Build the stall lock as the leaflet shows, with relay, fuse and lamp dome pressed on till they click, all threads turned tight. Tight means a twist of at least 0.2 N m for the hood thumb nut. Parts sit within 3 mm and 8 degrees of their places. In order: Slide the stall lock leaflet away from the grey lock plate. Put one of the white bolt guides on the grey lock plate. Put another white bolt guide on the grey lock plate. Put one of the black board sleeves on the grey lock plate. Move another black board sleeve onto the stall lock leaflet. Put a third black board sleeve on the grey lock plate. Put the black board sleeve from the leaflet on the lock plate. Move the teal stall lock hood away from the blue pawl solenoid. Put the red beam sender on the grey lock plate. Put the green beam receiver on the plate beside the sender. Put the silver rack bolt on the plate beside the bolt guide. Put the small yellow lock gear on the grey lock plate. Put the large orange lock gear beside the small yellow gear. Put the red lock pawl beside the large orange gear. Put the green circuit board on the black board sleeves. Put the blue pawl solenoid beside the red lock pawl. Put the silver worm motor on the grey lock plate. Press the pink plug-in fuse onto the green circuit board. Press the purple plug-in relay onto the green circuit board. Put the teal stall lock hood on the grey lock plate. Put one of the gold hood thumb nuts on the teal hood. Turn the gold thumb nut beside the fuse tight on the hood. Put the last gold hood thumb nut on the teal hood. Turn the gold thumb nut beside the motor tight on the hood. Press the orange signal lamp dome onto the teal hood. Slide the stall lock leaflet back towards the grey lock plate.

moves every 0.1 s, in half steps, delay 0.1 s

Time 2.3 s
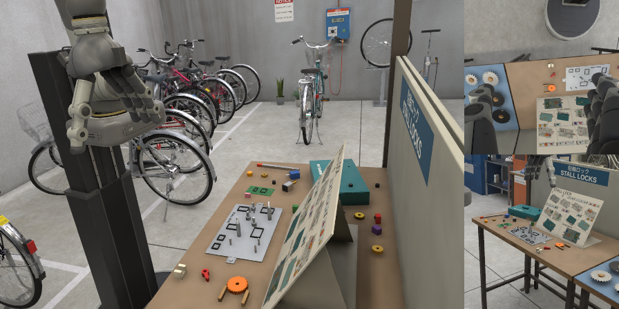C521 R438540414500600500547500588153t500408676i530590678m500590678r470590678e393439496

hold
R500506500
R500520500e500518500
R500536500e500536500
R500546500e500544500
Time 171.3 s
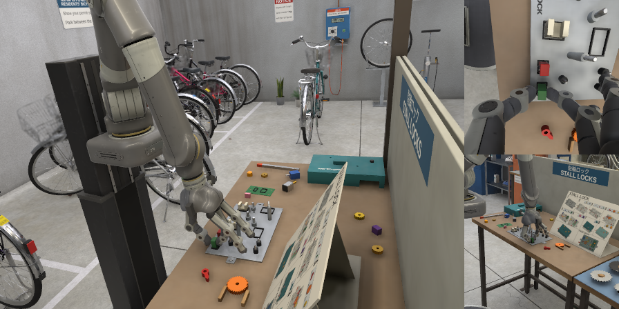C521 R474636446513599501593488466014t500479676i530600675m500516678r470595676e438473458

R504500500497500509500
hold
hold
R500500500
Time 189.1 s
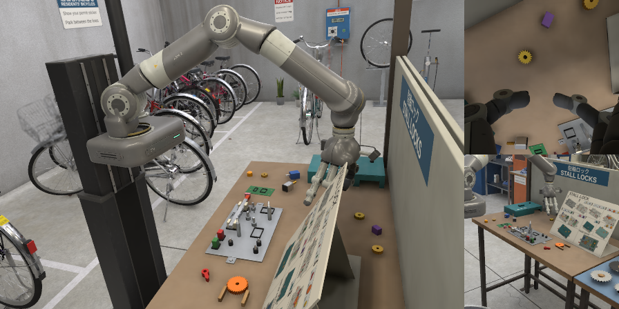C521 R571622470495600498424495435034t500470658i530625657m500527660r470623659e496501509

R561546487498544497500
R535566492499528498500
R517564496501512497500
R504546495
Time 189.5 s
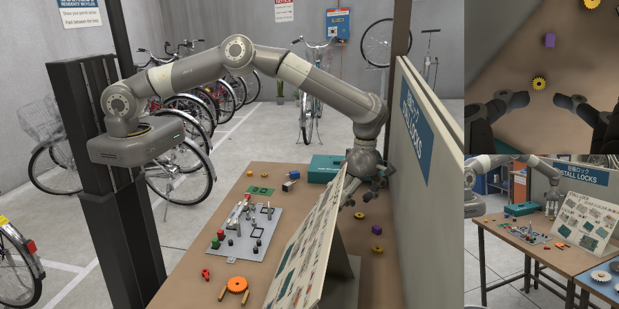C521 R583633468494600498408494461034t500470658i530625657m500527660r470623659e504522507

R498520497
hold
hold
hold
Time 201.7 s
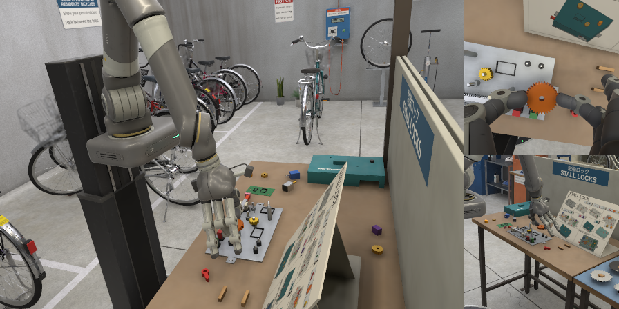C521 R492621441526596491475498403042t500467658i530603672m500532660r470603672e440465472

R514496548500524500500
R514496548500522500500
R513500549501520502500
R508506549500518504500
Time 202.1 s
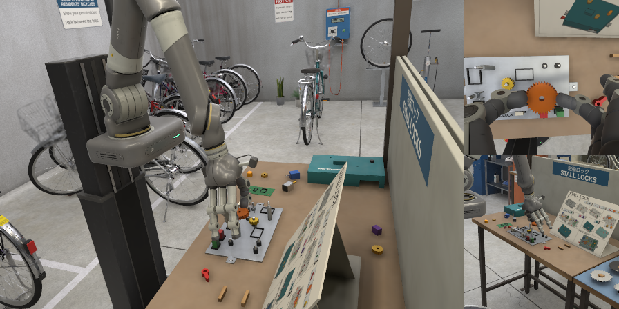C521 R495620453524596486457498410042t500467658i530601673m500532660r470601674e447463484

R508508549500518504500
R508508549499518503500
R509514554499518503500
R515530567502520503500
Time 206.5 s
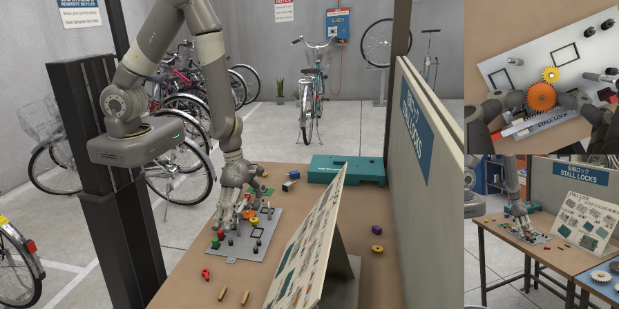C521 R500637477515597481429497430051t500462660i530618662m500536662r470612668e471473503

R496452500510500508500i500503498r500509493
R496440500519500514500i500503498r500508493e464468547
R495440503525500520500i500502498e468476523
R493452500526500521500r500504496e477484498
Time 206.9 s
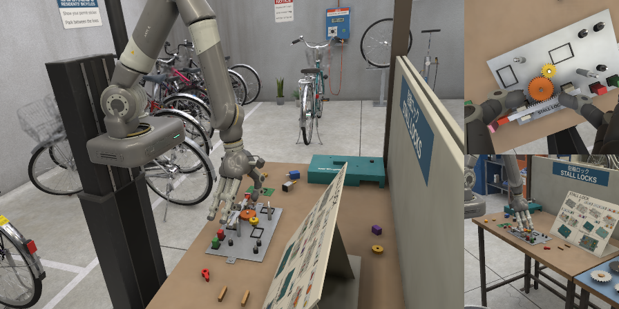C521 R499627477510599489429499430051t500462660i530624658m500536662r470621661e465467510

R493474497514500515500r500504496e490494492
R496492498i500504496r500505496e500500496
Ri500505496r500503497e502502499
R500500500r500504496
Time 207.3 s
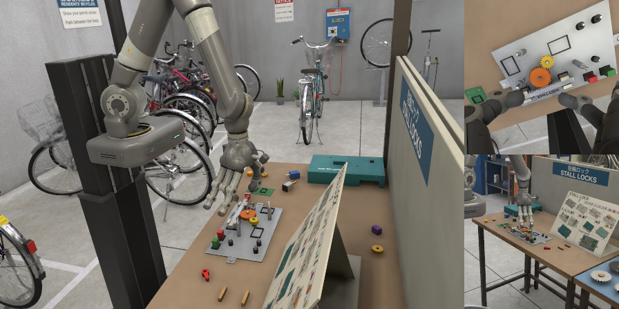C521 R498620477500600500429500430051t500462660i530620661m500536662r470621660e462465510

Rr500501499
Rt500499501i500501499m500501501r500501499
Rt500491509m500509508
Rt500475517m500528516
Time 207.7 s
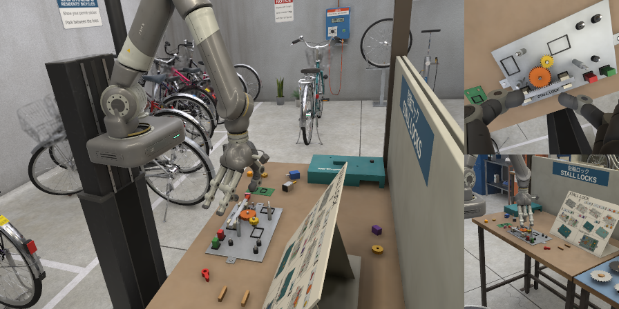C521 R498620477500600499429500430051t500462660i530625657m500536662r470625657e462465510

Rt500457516m500543515
Rt500455508m500538508
Rt500469501m500526501
Rt500484497m500513498
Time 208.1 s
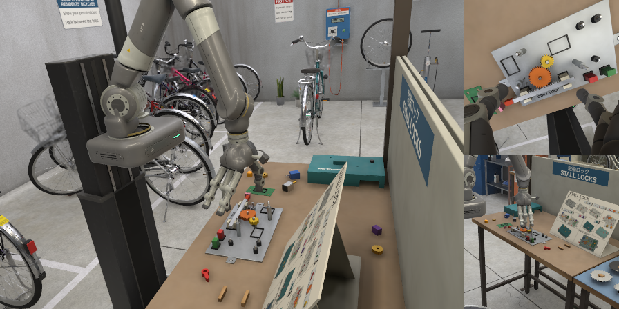C521 R498620477500600499429500430131t500423679i530625657m500577680r470625657e462465510

hold
hold
R500490500t500504499m500494500
R499480498t500511499m500487500
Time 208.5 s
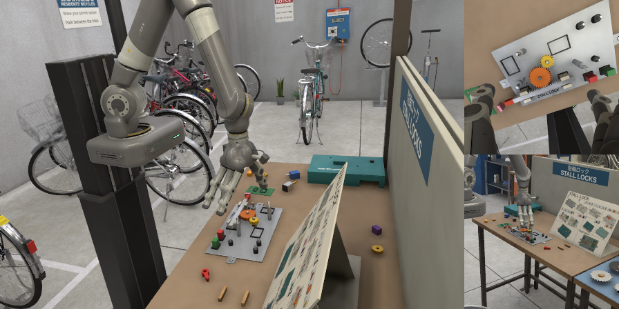C521 R498620477500600499429500430153t500409676i530625657m500590678r470625657e462465510

R492484488500508500500t500511500m500488500
R485496474500516500500t500510500m500489500
R480504458501526502500t500508500m500488500
R475510447501532502500t500507500m500488500
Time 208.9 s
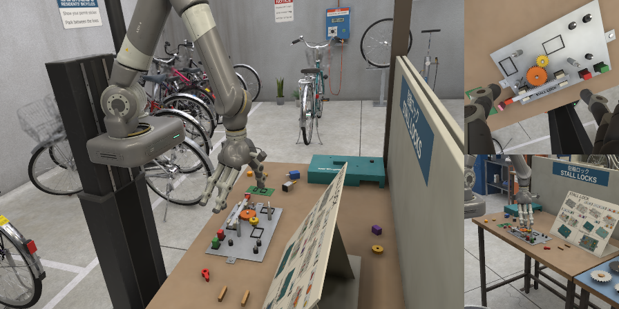C521 R497618476500600499426500433135t500419676i530625657m500577678r470625657e459464510

R472512442498536501500t500506500m500488500
R469514441498538501500t500507500m500488500
R470514443498538501500t500507499m500488500
R472514442498536501500t500508499m500488500
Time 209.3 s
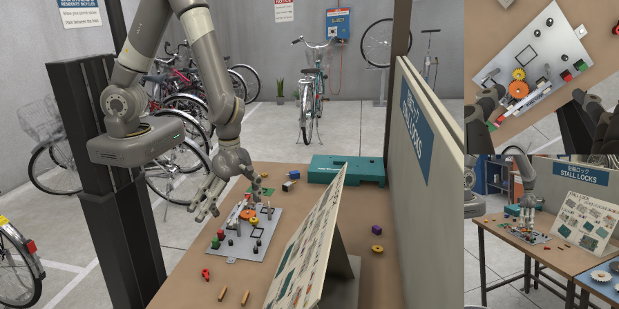C521 R490620463499600500410499457111t500428677i530625657m500561678r470625657e462466504

R472512442499536503500t500509499m500488500
R470512443499536503500t500509500m500488500
R472514442498536501500t500510500m500488500
R471514440498536501500t500510500m500488500
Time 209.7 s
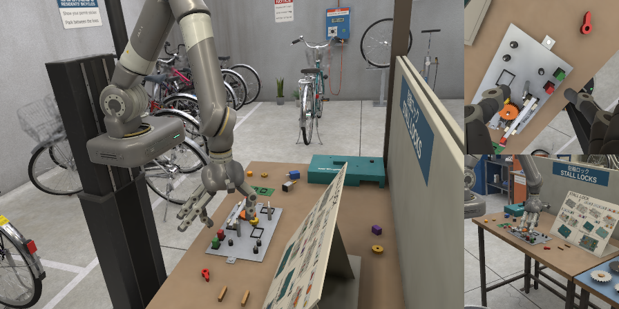C521 R484623450497600500401497484087t500437676i530625657m500547678r470625657e466470498

R469514441499538503500t500510500m500488500
R472512442501538502500t500510500m500488500
R472514442500536500500t500512500m500489500
R469514441498536501500t500512500m500495500
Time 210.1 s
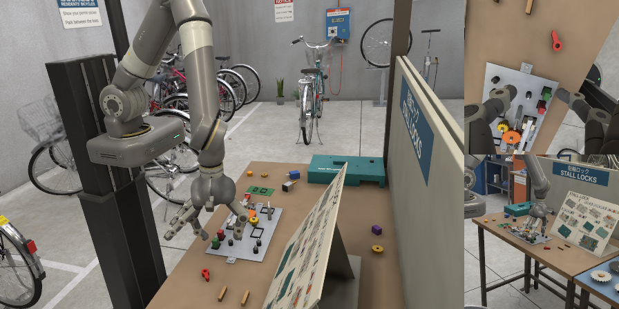C521 R478626437496600501401496512062t500448676i530625657m500533678r470625657e470475490

R472512446499534503500t500512500m500496500
R477510453499530503500t500512500
R479512461500524500500t500512500
R485512469500520500500t500504500
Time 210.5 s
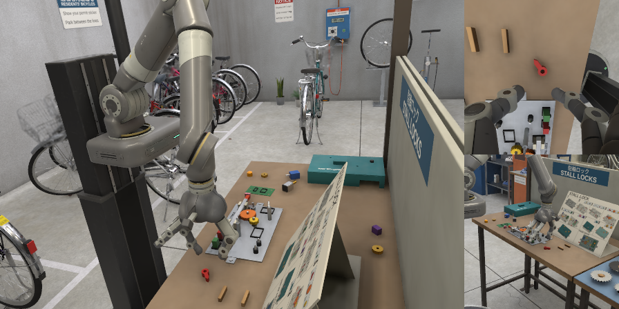C521 R472629425495600502407495537043t500461676i530625657m500526678r470625657e474481483

R491516482t500508498i500498502m500486496r500497503
R498518494t500503500i500500499m500501500r500501500
R500512500t500505500m500502500
Ri500501499r500501499
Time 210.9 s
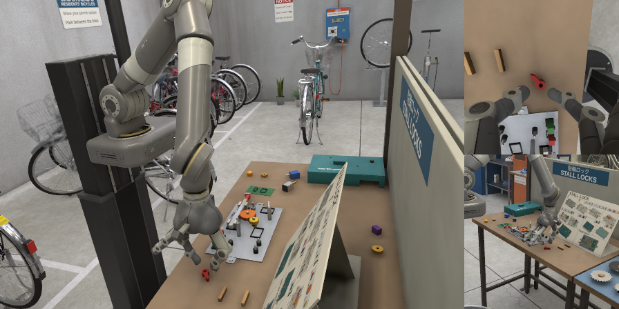C521 R470633420495600503411494546027t500469675i530624658m500519676r470624658e475485478

Ri500505496m500503501
Ri500505496
R501502502500502500500i500502498r500502498
R499512503
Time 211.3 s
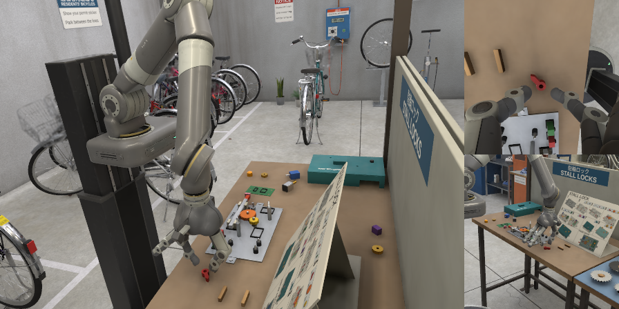C521 R470633420495600503411495545031t500471676i530625657m500526678r470623659e475485478

R499522503500502500500i500500499
R498526501
R500522500i500504496
R500512500
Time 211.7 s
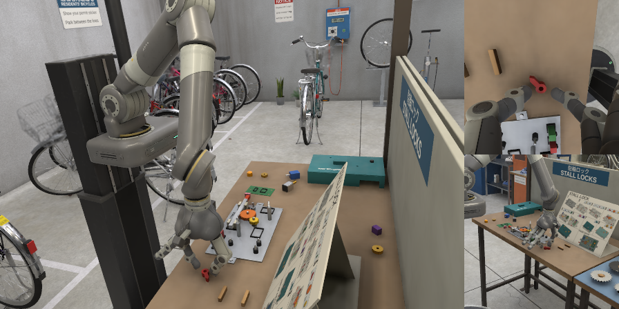C521 R470637421495600503412494547031t500472676i530621660m500526678r470623659e477488476

Ri500505496
Ri500505496
hold
R498504501500500500500t500499501i500501499
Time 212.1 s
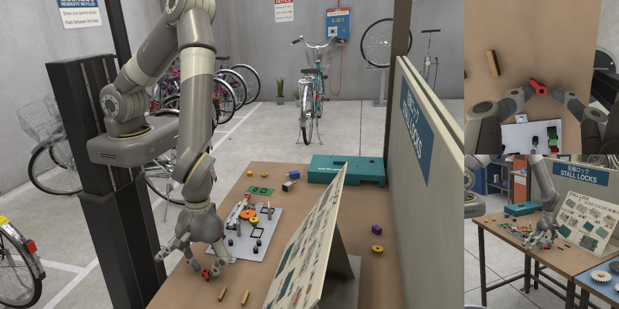C521 R470638421496600502412495547030t500472675i530624658m500526678r470623659e477488476

R498504501497500495500
R497504502495500492500
hold
hold
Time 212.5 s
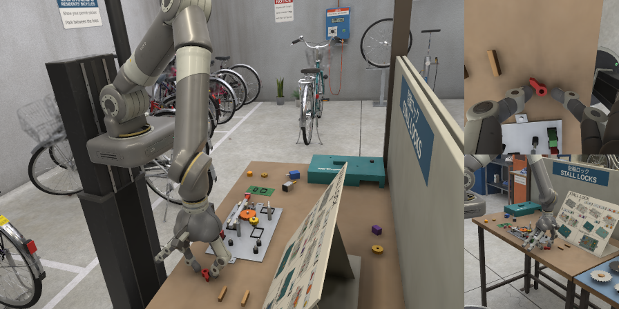C521 R470638421500600500412500547030t500473676i530624658m500526678r470623659e474486474

hold
Rt500505500i500501499m500495500r500502498
R500500500
Rt500505500m500495500
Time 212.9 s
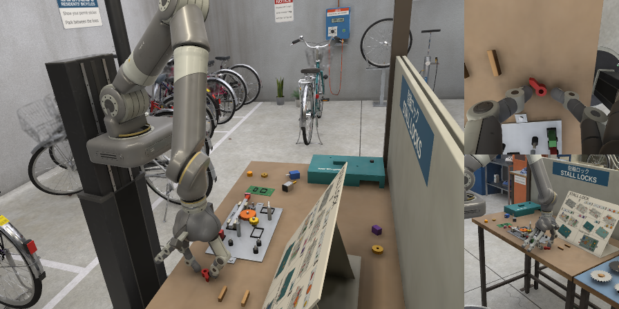C521 R470638421500600500412500547029t500472676i530624658m500525678r470623659e473486474

Rt500505500m500495500
Rt500505500m500495500
Rt500505500m500495500
Rt500505500m500495500
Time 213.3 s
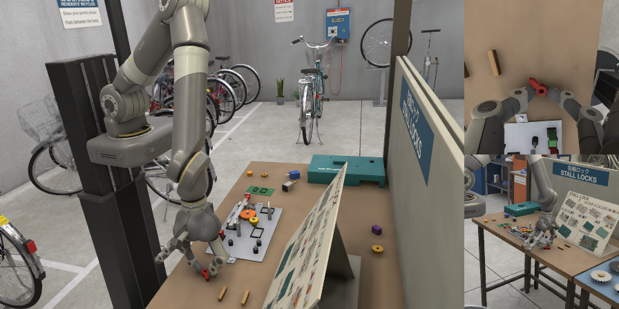C521 R470638421500600500412500547019t500477676i530623659m500519678r470622659e473486474

Rt500502499i500501499m500496498r500502498
Ri500499501r500500499
Ri500498501m500497498r500499501
Ri500498501
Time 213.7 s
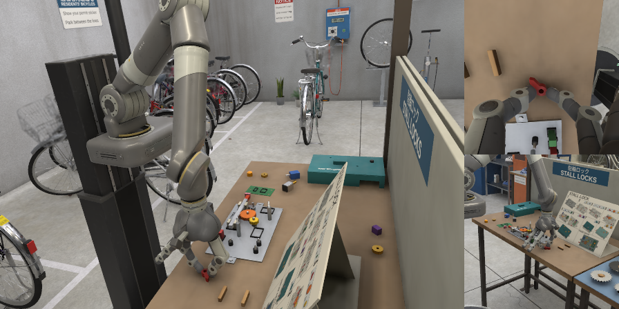C521 R470638421500600500412500547015t500479676i530622660m500517678r470620661e473486474

hold
Ri500496503r500500499
R500498500
R500496500
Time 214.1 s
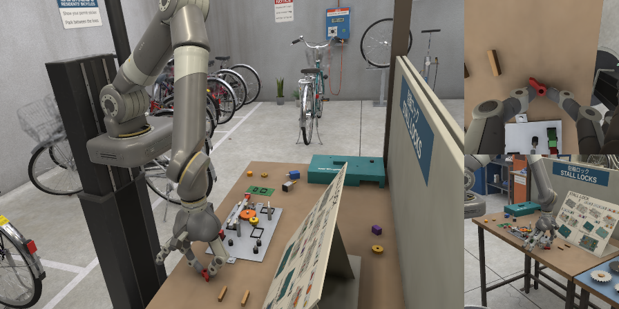C521 R470638421500600500412500547015t500479676i530619662m500517678r470619662e473486474

R500494500i500498502r500497503
R500494500
hold
Rr500501499
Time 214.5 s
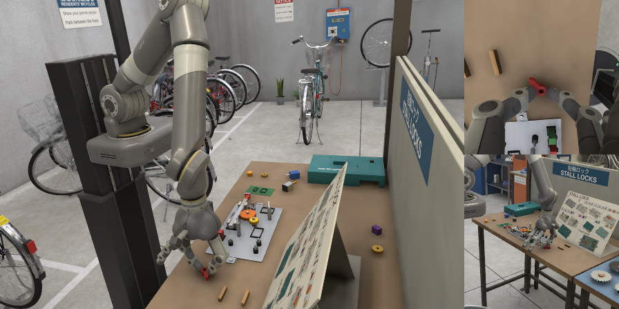C521 R469637421500600500412500547015t500479676i530616664m500517678r470617663e473485475

hold
R500496500
R500474500
R501448502500496500500
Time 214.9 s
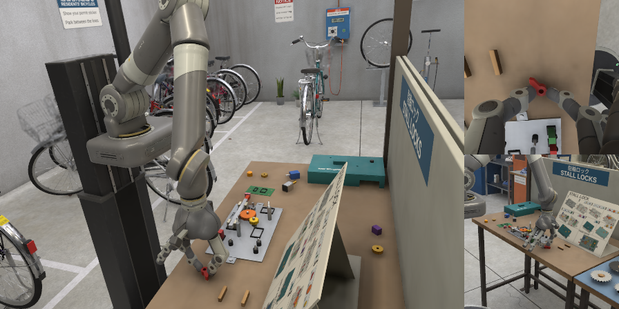C521 R469636421500600500412500547015t500479676i530616664m500517678r470616665e473485475

R503430512500478500500
R507428522500458500500
R509448532500434500500
R512474540503412501500
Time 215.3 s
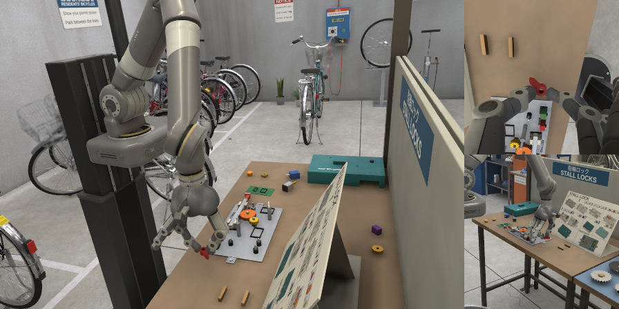C521 R471622424500600499403501525015t500479676i530616664m500517678r470616665e467475483

R512492545501404502500
R512498545500404500500
R512500547500406500500
R513500546502406499500
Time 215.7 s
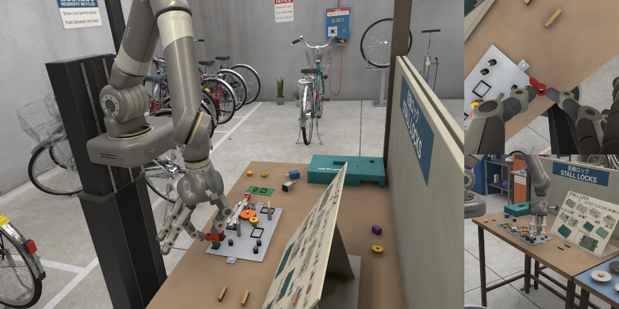C521 R473620434500600499411500454015t500479676i530616664m500517678r470616665e459468486

R515500545503406501500
R512500545501406502500
R512500545500404500500
R512500547502404499500
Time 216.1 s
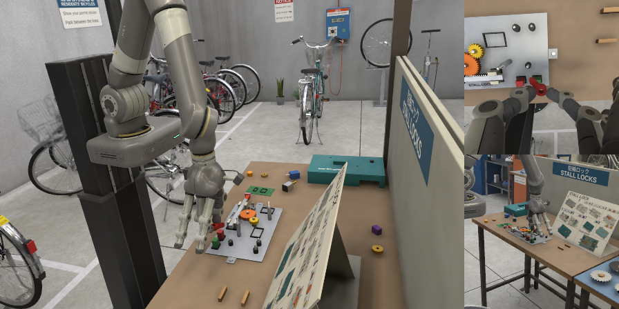C521 R476620444500600500465500406015t500479676i530616664m500517678r470616665e453465487

R512500545502406499500
R512500545502406499500
R513500546500406500500
R513498546500406500500
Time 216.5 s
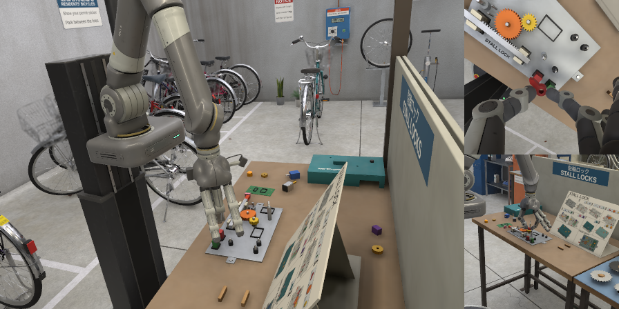C521 R479620454500600500537500407015t500479676i530616664m500517678r470616665e449463487

R517498544500404500500
R514500543503404501500
R514500543503406501500
R517500544500406500500
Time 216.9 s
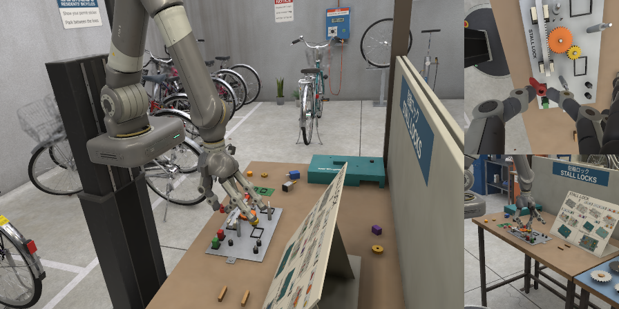C521 R482620464500600500590500456015t500479676i530616664m500517678r470616665e446462487

R518500543500406500500
R520500542502406499500
R522500538502404499500
R525500539500404500500
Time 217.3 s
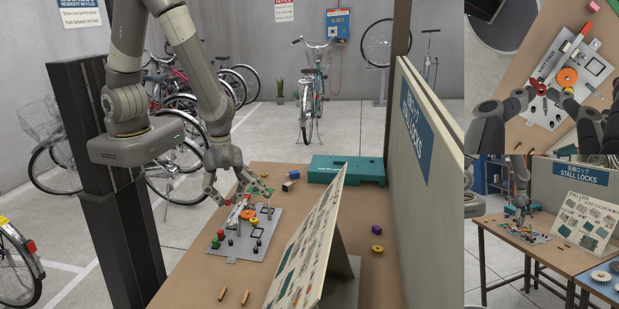C521 R486620474500600500596500528015t500479676i530616664m500517678r470616665e446461487

R529500538500406500500
R533502536502406499500
R535502532502406499500
R538500530500406500500
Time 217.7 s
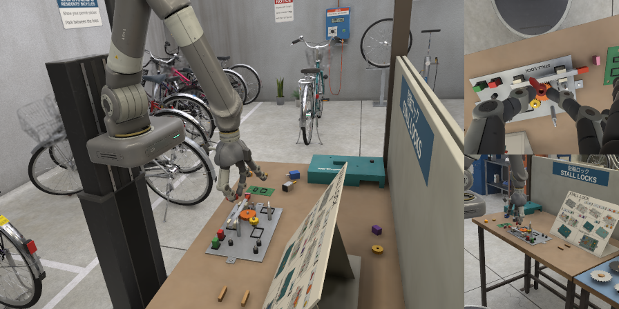C521 R493620482500600500552500585015t500479676i530616664m500517678r470616665e447463485

R541502531500406500500e514516474
R541506531500406500500e519520471
R538514525502416499500
R533524522501430497500
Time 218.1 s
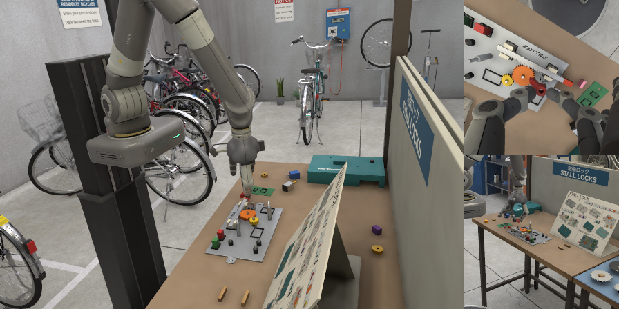C521 R501621488500600500483500598015t500479676i530616664m500517678r470616665e451466480

R519538514499458498500
R506542506500486500500
R498526501
hold
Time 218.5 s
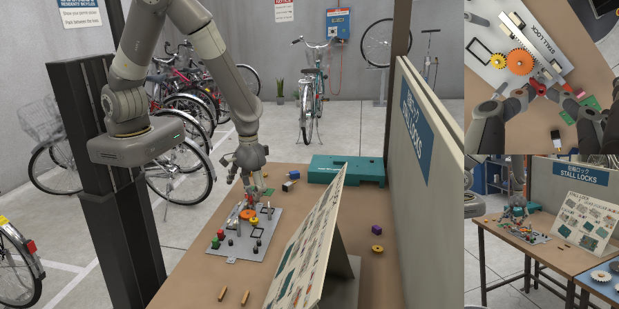C521 R505629491500600500457500590015t500479676i530616664m500517678r470616665e459473477

R497500499
R500500500
hold
R500502500501500502500
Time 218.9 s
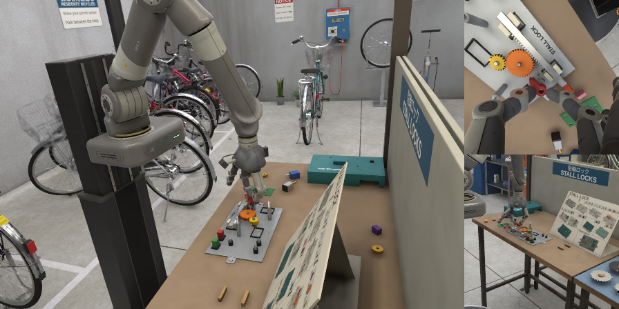C521 R505629491500600500458500591015t500479676i530616664m500517678r470616665e460473477

R500504500502500503500
R502504499
R502504499
R500504500
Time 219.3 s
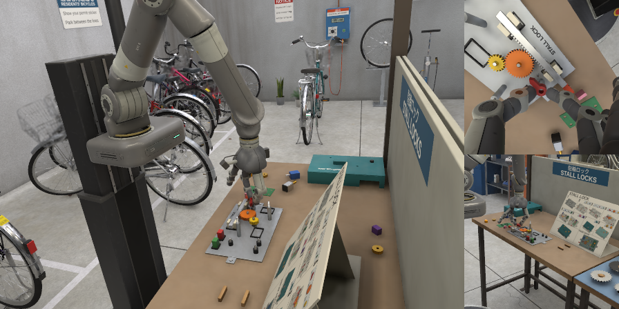C521 R505630491498600501458498591015t500479676i530616664m500517678r470616665e460474475

R500506500
R500510500
R500514500
hold
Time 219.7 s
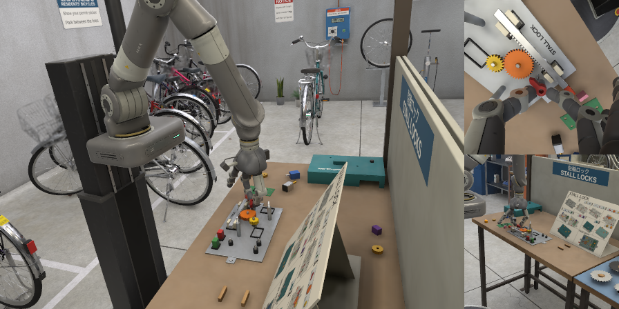C521 R505632491498600501458498591015t500479676i530616664m500517678r470616665e462475475

hold
hold
hold
R500506500
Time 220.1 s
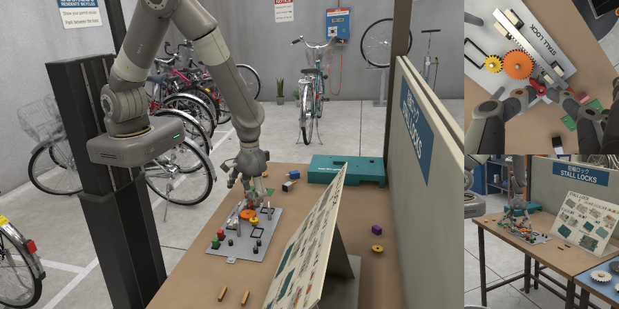C521 R505632491498600501458498591015t500479676i530616664m500517678r470616665e463476475

R500510500
R500510500
R500506500
hold
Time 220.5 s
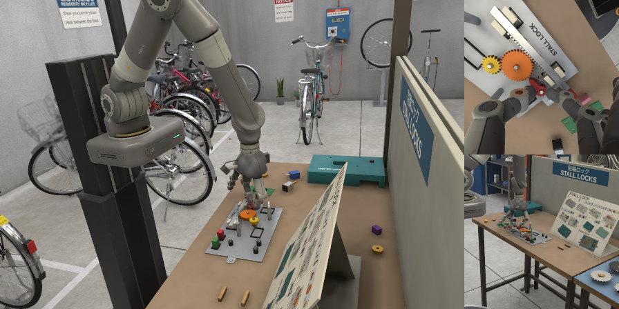C521 R505634491498600501458498591015t500479676i530616664m500517678r470616665e464477475

hold
Rm500499500r500503498
Rt500501500r500501499
Rt500499500m500501500r500499500
Rt500497500m500502500r500499501
